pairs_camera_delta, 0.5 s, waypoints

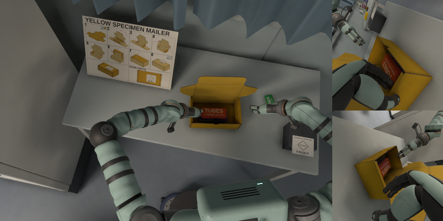R 405 -8 1235, -1 -9 100, -100 1 -1, 36, tips 12 15 104, 18 64 105, 4 64 105. L 114 11 1267, 1 -1 100, -100 2 1, 21, tips 13 -25 103, 18 -56 105, 3 -60 105. Base. Camera 2070, 0 -35 -94

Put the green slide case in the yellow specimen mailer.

R: position x=+84 y=-47 z=+42 rotation rx=-3.6 ry=-2.7 rz=-9.3 grip=+13 thumb thumb_x=+0 thumb_y=-6 thumb_z=+0 index index_x=+0 index_y=+6 index_z=+0 middle middle_x=+0 middle_y=+5 middle_z=+0 | L: position x=+0 y=-1 z=+55 rotation rx=+0.4 ry=-0.1 rz=+0.5 grip=+1 thumb thumb_x=+0 thumb_y=+2 thumb_z=+1 index index_x=+0 index_y=+1 index_z=+1 middle middle_x=+0 middle_y=+3 middle_z=+0 | base forward=+0 left=+0 turn_left=+0.0
